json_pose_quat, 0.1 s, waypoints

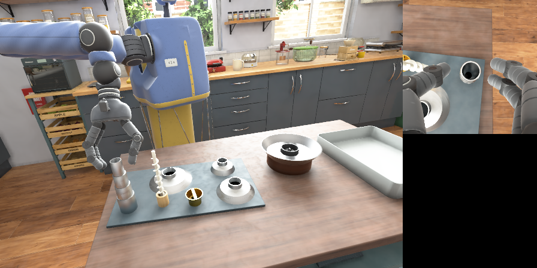R 718 -473 968, 48 -18 -86, -34 -94 1, 64, tips 0 -44 177, 15 43 178, -15 43 178. Base. Camera 1309 -487 1275, -81 41 -42, 48 87 -8
{"arm": {"position": [0.718, -0.473, 0.968], "rotation": [0.048, 0.950, -0.164, 0.260], "gripper": 0.064, "thumb": [0.000, -0.044, 0.177], "index": [0.015, 0.043, 0.178], "middle": [-0.015, 0.043, 0.178]}, "base": [0.000, 0.000, 0.000]}

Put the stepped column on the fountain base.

{"arm": {"position": [0.717, -0.473, 0.933], "rotation": [0.045, 0.951, -0.162, 0.260], "thumb": [0.000, -0.044, 0.176]}}
